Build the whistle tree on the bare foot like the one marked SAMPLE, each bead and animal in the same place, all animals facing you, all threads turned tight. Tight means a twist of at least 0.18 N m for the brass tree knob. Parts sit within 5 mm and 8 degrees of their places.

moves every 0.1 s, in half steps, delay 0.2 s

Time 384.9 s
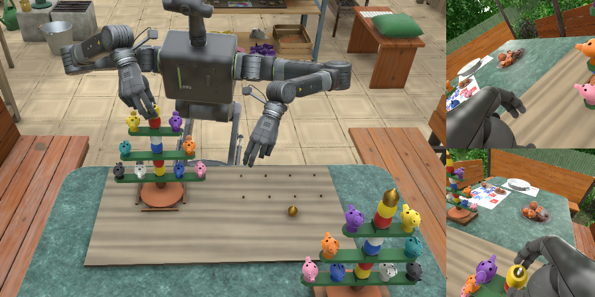C539 R455664493541591500504499400038t515521624i524574626m506574626r491542556l478542551e383660563 L529706492478597489529517594050t515486624i524421626m506420626r490460566l478461560e606675571

R493484504l501499506
R487462506l500499504
R481444507r499500502l500499504
R480444510r499500502l500500502
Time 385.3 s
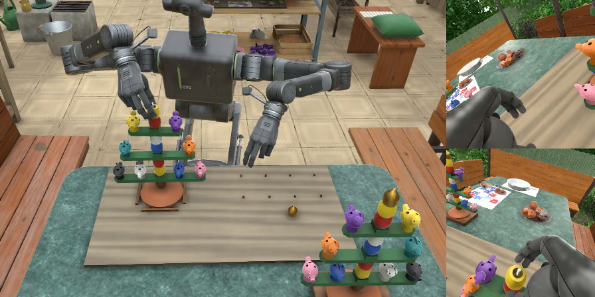C539 R455662493541591500504499400045t515517624i524577626m506577626r491540564l479540556e383660563 L529706492478597489529517594050t515486624i524421626m506420626r490460566l478461560e606675571

R485458507
R493478504r500500501
hold
hold
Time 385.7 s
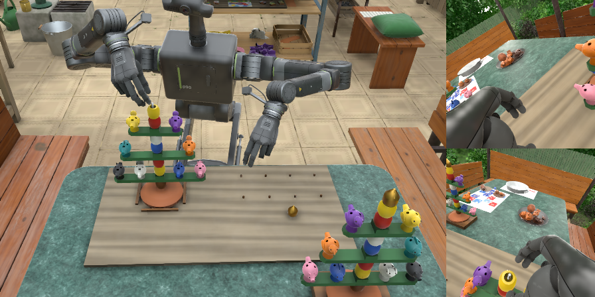C539 R452652494541591500504498400045t515517624i524577626m506577626r490540566l478539559e385655564 L529706492478597489529517594050t515486624i524421626m506420626r490460566l478461560e606675571

hold
hold
R498492504 L498500501e499488503
R498484504e509504492 Le498484501
R497474507e513504487 Le497480502
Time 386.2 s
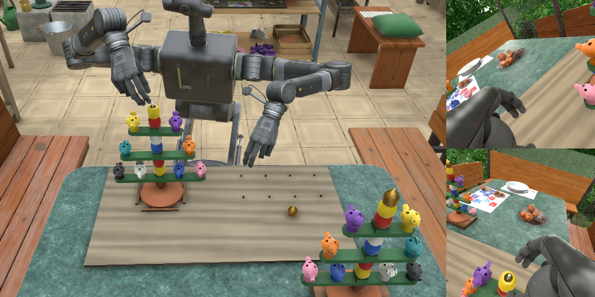C539 R452652494541591500504499400045t515517624i524577626m506577626r490540566l478539559e385655564 L529706492478597489529517594050t515486624i524421626m506420626r490460566l478461560e606675571

R499470506e516498488 L498500504e497476502
R500464504498500501500e517488494 Le498470504
R499462506e518482496 Le497466502
R497462502e519478497 Le495462503
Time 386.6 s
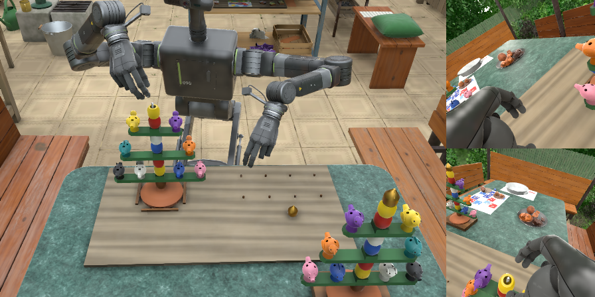C539 R452646495541591500504498400045t515517624i524577626m506577626r490540566l478539559e387655562 L528706492478597489529517594050t515486624i524421626m506420626r490460566l478461560e606671571

R498458501e521474499 Le496460500
R497460499e521474499 Le494462501
R498456501e521472499 Le496466500
R498462501e519474500 L499498503e496464500
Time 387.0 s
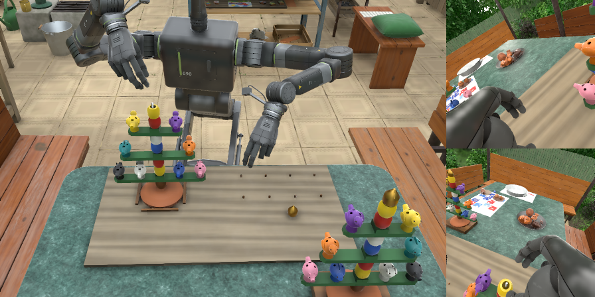C539 R451640495540592500504498400045t515517624i524577626m506577626r490540566l478539559e391650562 L528706492478597489529517594050t515486624i524421626m506420626r490460566l478461560e606663572

R498466501e516476499 Le496466500
R497472499e515484498 L499496503e494470499
R497480499e517490497 Le497480499
R498484501e517494494
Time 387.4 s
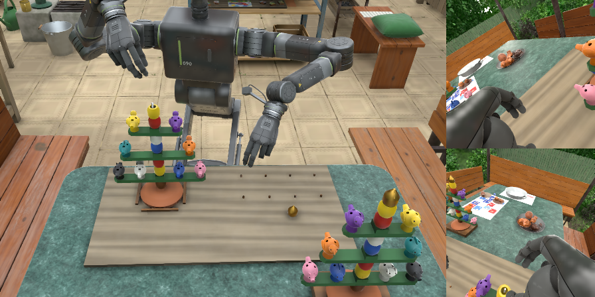C539 R451631495540592500504498400045t515517624i524577626m506577626r490540566l478539559e395644562 L529706492478597489529517594050t515486624i524421626m506420626r490460566l478461560e605655573

R497492502502500499500e516504492
R498496501
hold
hold
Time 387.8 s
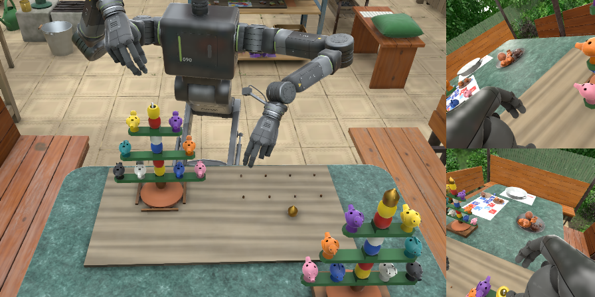C539 R451629494541591501504499400045t515517624i524577626m506577626r490540566l478539559e398643561 L529706492478597489529517594050t515486624i524421626m506420626r490460566l478461560e604653573

hold
R474508507499500498500 L518510491502494496500m501501500
R446524508 L540528477505488492500t500495500i499503500m500503499r500500499l501500499
R420538508500500496500 L559546466507482489500t500498500i500502500m500502500r499500500l501500500
R408544508501500494500 L569554459509478487500t500495499i500503499m500503499l500500499
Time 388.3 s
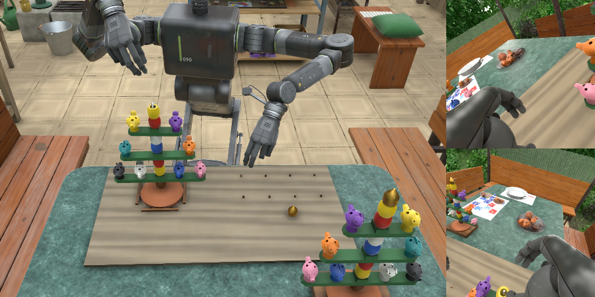C539 R450629494541591500504499400045t515517624i524577626m506577626r490540566l478539559e397644561 L530707491479597489528516595050t515486624i524421626m506421626r490460566l478461560e604653573

R402546510501500494500 L577558457510476486500t500501500i501500500m501500500l500500501e486504481
R402548510 L581558456509474485500i500499500l500500501
R403546511500498496500 L579556457508476486500m500499500r501500500l501500500
R400550511501500494500 L576558459508476486500
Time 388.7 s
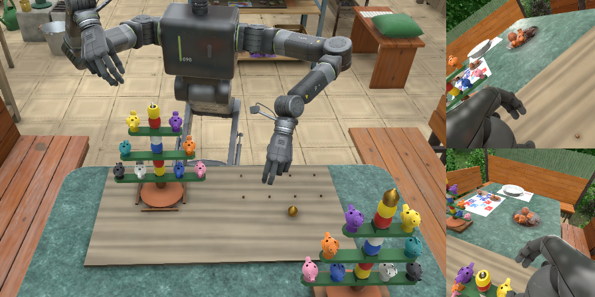C539 R432639495544590501504499400045t515517624i524577626m506577626r490540566l478539559e385655565 L545718483488599494515508599043t516481624i524424625m506423625r490460566l478461559e603654570

R402548510501500494500 L560546464507480489500
R401548508502500496500 L545532474504484491500
R402548510501500494500 L525516487501492494500
R406546512
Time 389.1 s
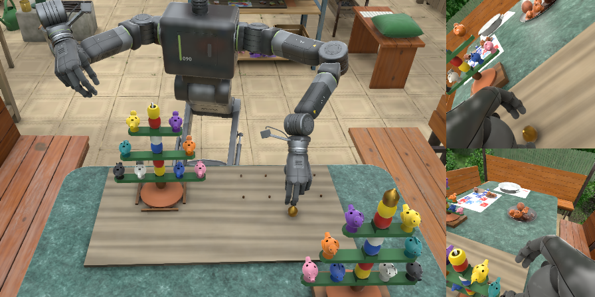C539 R415648497546589501504499400045t515517624i524577626m506577626r490540566l478539559e374664573 L559729475497600498500502600046t515484624i524423625m506423625r490460566l479461560e598657565

R424538510501500497500
R445526506
R469514503499500498500
hold
